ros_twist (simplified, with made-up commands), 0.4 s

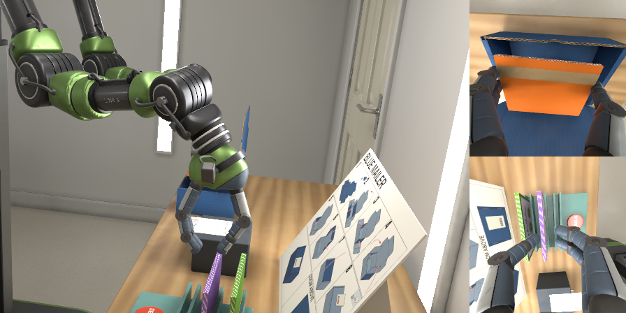R 642 -579 155, 0 -24 -97, -100 0 0, 23, tips 0 -21 145, 12 20 147, -12 20 147. L 549 -3 99, 17 -4 -99, 4 100 -4, 126, tips 0 77 144, 12 -77 144, -12 -77 144. Base. Camera 722 -1307 503, -7 96 -27, 99 10 9

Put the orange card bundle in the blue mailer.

right_twist: {linear: {x: 0.000, y: -0.006, z: -0.003}, angular: {x: -0.01, y: 0.00, z: -0.02}}
right_gripper: {position: 0.023}
right_thumb: {thumb_x: 0.000, thumb_y: 0.000, thumb_z: 0.000}
right_index: {index_x: 0.000, index_y: 0.000, index_z: 0.000}
right_middle: {middle_x: 0.000, middle_y: 0.000, middle_z: 0.000}
left_twist: {linear: {x: 0.002, y: 0.004, z: -0.003}, angular: {x: 0.02, y: 0.00, z: 0.02}}
left_gripper: {position: 0.123}
left_thumb: {thumb_x: 0.000, thumb_y: 0.000, thumb_z: 0.000}
left_index: {index_x: 0.000, index_y: 0.000, index_z: 0.000}
left_middle: {middle_x: 0.000, middle_y: 0.000, middle_z: 0.000}
cmd_vel: {linear: {x: 0.000, y: 0.000}, angular: {z: 0.000}}
